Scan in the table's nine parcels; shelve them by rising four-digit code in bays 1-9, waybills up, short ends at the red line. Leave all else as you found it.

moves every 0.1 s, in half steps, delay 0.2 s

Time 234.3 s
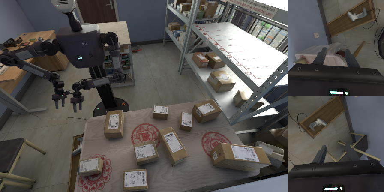C549 R306722411487582444483443420054e255615445 L351722401490582444516557581054e443671456

R501458502e500458500 L501458502e498460499
R501460502e500458500 L501458502e498460499
R501458502e500456500 L502458501e498460501
R503456503e500456500 L501458502e496460501
R501456502e499456502 L501458502e496460499
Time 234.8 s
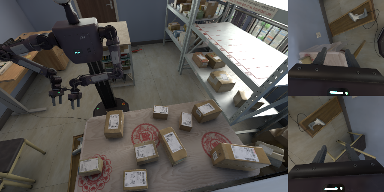C549 R306712411487582444483443420054e255604445 L351711402490582444516557581054e444659456

R501460502e499458502 L499458502e498460499
R501460504e500458500 L501458502e498460499
R503462503e501462498 L501462502e498460501
R503470503e502466499 L501470502e496460501
R501480502 L501480502e496472501
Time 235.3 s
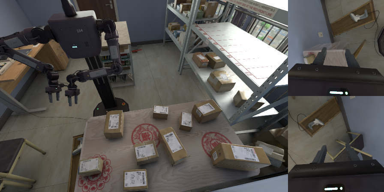C549 R306699411487582444483443420054e255593445 L351699401490582444516557581054e444648456

R499488502 L501490502
hold
hold
hold
B501501501
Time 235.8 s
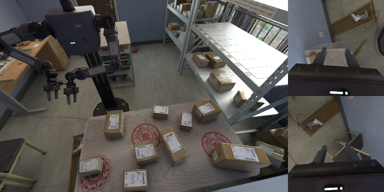C549 R306695411487582444483443420054e255588445 L351695402490582444517557581054e443642457

B505506506
R503498503 B512514516
B521524527
B528533537
B533540544
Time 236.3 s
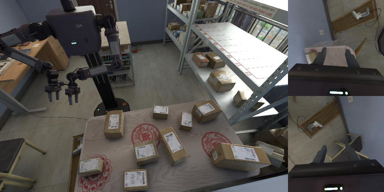C549 R312695407490582443486442419054e259588440 L358695399492582444514557581054e448642456

B537544549
B539547552
B539548553
B538546551
B535543547
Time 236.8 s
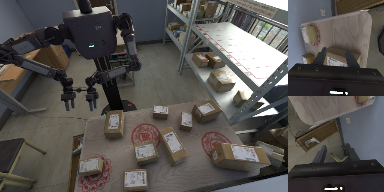C549 R360695384500582443501443418054e297589410 L406695385502582443499557582054e480642458

B530537541
B525530533
B518521524
B510511513
hold
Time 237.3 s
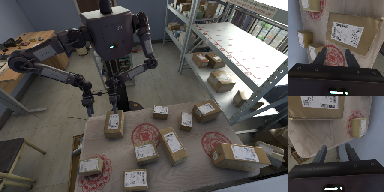C549 R402695373508582443514443419054e339588387 L447695381510582444486557581054e511642465

hold
hold
hold
hold
hold
